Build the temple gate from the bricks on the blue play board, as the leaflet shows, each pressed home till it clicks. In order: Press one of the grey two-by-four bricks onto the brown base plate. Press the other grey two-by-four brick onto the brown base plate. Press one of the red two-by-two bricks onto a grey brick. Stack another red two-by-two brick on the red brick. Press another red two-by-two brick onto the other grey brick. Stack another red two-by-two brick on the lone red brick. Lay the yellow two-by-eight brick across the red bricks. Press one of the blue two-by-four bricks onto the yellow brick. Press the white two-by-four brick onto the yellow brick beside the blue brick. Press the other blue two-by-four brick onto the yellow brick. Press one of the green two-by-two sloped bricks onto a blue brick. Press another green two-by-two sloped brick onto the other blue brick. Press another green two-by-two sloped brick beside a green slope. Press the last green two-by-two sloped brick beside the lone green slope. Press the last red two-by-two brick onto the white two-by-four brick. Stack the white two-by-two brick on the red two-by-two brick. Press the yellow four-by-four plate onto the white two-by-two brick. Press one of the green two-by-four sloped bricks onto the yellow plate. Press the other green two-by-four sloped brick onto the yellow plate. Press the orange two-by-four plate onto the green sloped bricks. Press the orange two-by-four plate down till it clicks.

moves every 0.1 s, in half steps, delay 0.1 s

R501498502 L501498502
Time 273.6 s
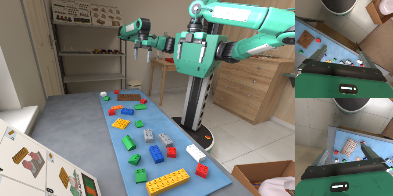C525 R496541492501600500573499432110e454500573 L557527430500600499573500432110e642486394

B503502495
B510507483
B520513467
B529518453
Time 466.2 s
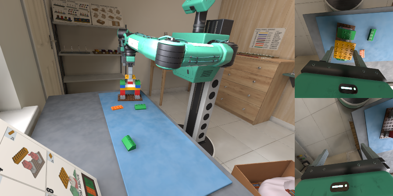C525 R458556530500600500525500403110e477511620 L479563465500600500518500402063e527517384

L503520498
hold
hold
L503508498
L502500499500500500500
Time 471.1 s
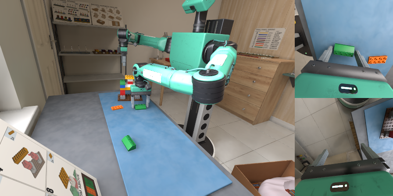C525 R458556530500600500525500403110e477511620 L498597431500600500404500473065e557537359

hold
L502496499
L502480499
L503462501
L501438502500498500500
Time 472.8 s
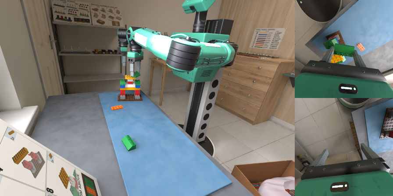C525 R458556530500600500525500403110e477511620 L487555454500600500468500405063e535514374

L481478544500444500500
L486494533499458503500
L493510522499472503500
L498524511501484502500
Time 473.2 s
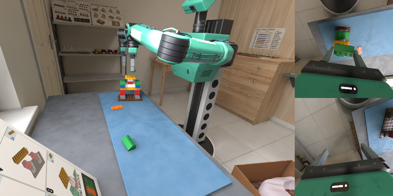C525 R458556530500600500525500403110e477511619 L483551464499600500510500401063e528510383

L501530504
L502520499500498500500
L502506499
hold
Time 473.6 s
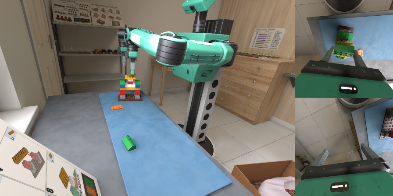C525 R458556530500600500525500403110e477511619 L482556465499600500518500402063e527513384

hold
hold
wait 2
L504508499
L504518499502500499500
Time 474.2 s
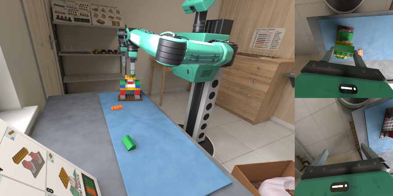C525 R458556530500600500525500403110e477511620 L482557466499600500518500402063e527513384

L503516498
L503508498
hold
L502500499
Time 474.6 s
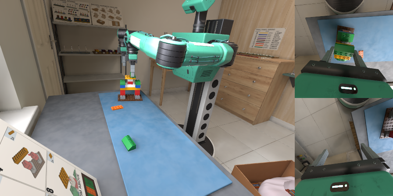C525 R458556530500600500525500403110e477511620 L482560465500600501518501402063e527515383

hold
L499498498
L501498497
L504500495
L506500498
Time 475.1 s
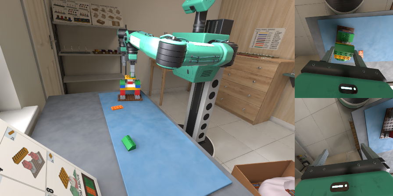C525 R458556530500600500525500403110e477511620 L482560465500600501518501402063e527515383

L506498501
L502498503
L499500503
L500500500
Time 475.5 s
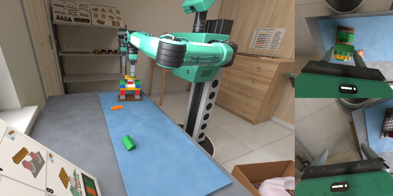C525 R458556530500600500525500403110e477511619 L482560466500600500518500402063e527515383

L501500497
L502502496
L503508498
L502518499498500501500
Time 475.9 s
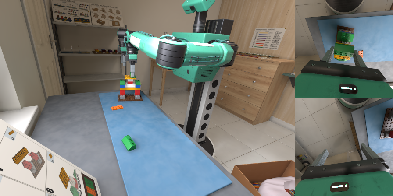C525 R458556530500600500525500403110e477511619 L482560465500600501518501402063e527516383

L503526498
L503528498
hold
hold
L502510499500500500500
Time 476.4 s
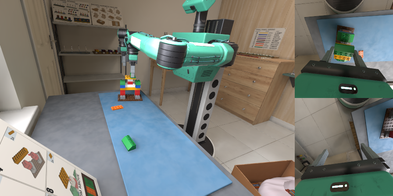C525 R458556530500600500525500403110e477511619 L483561465499600500518500402063e527516383

L503500498
L504498499
L504498499500500500511
Le500494500
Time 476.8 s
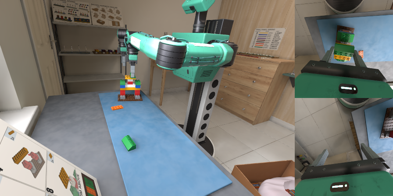C525 R458556530500600500525500403110e477511619 L482561465499600500518501402063e527516383

hold
L502498499
L502496499
L502480499
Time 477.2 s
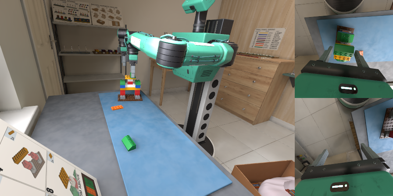C525 R458556530500600500525500403110e477511620 L483561465499600500518500402074e528515383

L502462499
L503448491
L506442479500498500500
L506458462500496500500
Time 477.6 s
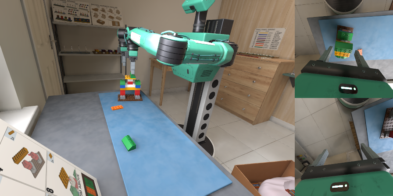C525 R458556530500600500525500403110e477511620 L483554464499600500518500402074e528512383

L507482445500494500503
L508508422500492500500
L512528403500490500500
L515538392500490500500e568524433
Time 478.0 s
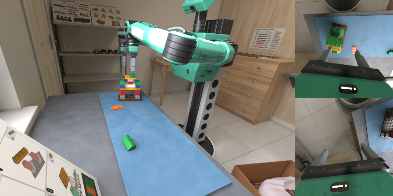C525 R458556530500600500525500403110e477511619 L483549452499600500522500402077e535510375

L512540389500490500500e572518438
L512540389500490500500
L514540387500488500500
L514540387500488500500
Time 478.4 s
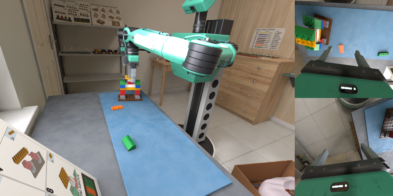C525 R458556530500600500525500403110e477511620 L486558428499600501530501405077e551516361

L513542386497490499500
L514542387497490499500
L512540389500488500500e565512471
L512540389500488500500
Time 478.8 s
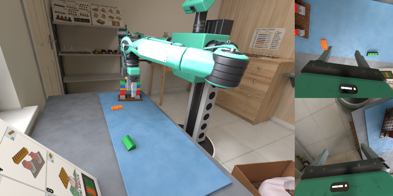C525 R458556530500600500525500403110e477511620 L488568403500600500538500407077e567521352

L511540387498488501500
L512540389500490500500
L512538389500490500500
L511538397498490501500
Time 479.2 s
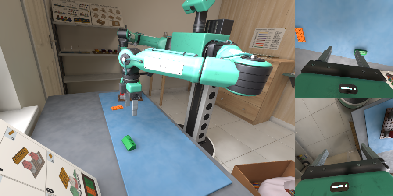C525 R458556530500600500525500403110e477511620 L490577377500600501546501411077e579524347

L511532408497490499500e521508496
L508524432497492499500e511502498
L504514456498496501500e506500498
L503504479
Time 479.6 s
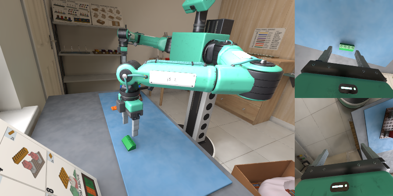C525 R458556530500600500525500403110e477511620 L492585357500600500552500415077e585526346

L501498494500498500500
hold
hold
hold
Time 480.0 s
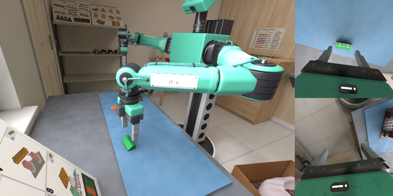C525 R458556530500600500525500403110e477511620 L492585354500600500553500415077e585526346

hold
L502498503
L501498504
hold
hold
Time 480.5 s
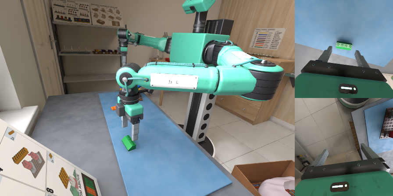C525 R458556530500600500525500403110e477511620 L492585355500600500553500415077e585526346

hold
L500512500
L500526500
L500536500
L500540500
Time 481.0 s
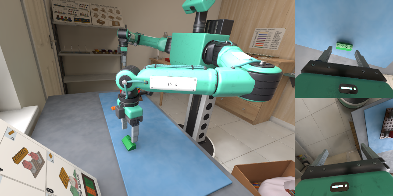C525 R458556530500600500525500403110e477511620 L491588355500600500553500415077e585527346

L503538501
L503528501
L503514501
L501502502498500501474
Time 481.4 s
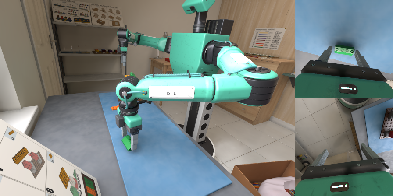C525 R458556530500600500525500403110e477511620 L491597355500600500553500415077e584531346

hold
hold
hold
L502494499
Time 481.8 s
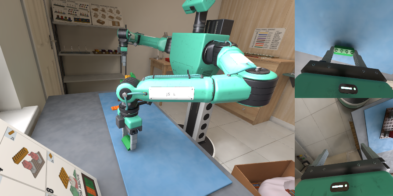C525 R458556530500600500525500403110e477511620 L491597355500600500553500415063e584531346

L503480501
L501464502
L500450507500502500500
L498444518
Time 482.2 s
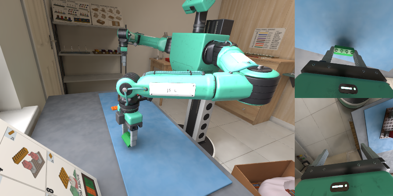C525 R458556530500600500525500403110e477511620 L491592355500600500553500415063e585530346

L496452541500504500500e487482502
L493462565502506499500e479486504
L487462585500508500500e467486508
L484458602500510500500
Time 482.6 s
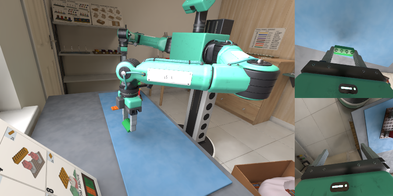C525 R458556530500600500525500403110e477511620 L490582366500600500550500413063e583526346

L484458609500512500500
L485458611500512500500
L485458611503510501500e444488520
L485458611503510501500e436480526
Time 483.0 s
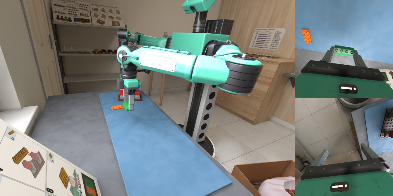C525 R458556530500600500525500403110e477511620 L486573390500600499542500409063e573524349

L484456609500510500500
L484458609500512500500
L485456611500512500500
L487456610501510502500
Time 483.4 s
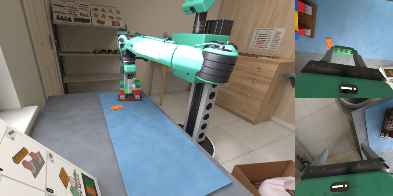C525 R458556530500600500525500403110e477512619 L482564415499600500534500406063e558519356

L485458608501510502500
L484458609500512500500e426476559
L484456609500512500500e428468565
L485458608501510502500e435474565
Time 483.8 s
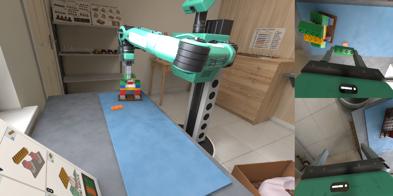C525 R458556530500600500525500403110e477511620 L479554439499600499526500403063e542515368

L488464597501508502500e442478565
L489470582501508502500
L493486562503508501500
L496504541
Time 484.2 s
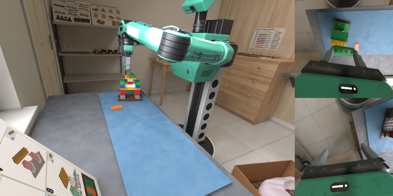C525 R458556530500600500525500403110e477511620 L476547460499600500520500402063e529509382

L499522520500502500500
L503530508
L504520502
hold
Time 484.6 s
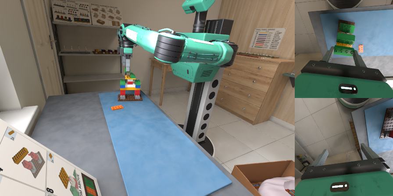C525 R458556530500600500525500403110e477511619 L475552464499600500518500402063e526511386

hold
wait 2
L502500496
L504498495
hold
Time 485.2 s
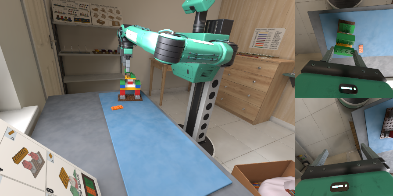C525 R458556530500600500525500403110e477511620 L475553464499600500518500402063e526511386

hold
hold
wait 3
L503510501
L503520501499498498500
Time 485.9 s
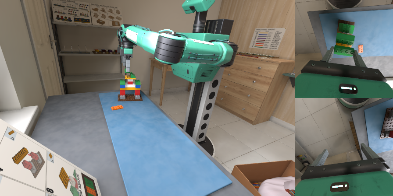C525 R458556530500600500525500403110e477511620 L476553464499600500518500402063e526511386

L504524499
L504520499497500499500
L506518498
L504514499500500500500
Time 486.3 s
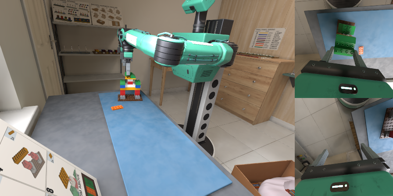C525 R458556530500600500525500403110e477511620 L476558464500600498519498402063e526514386

L504508499
L502504499
L502502499
hold
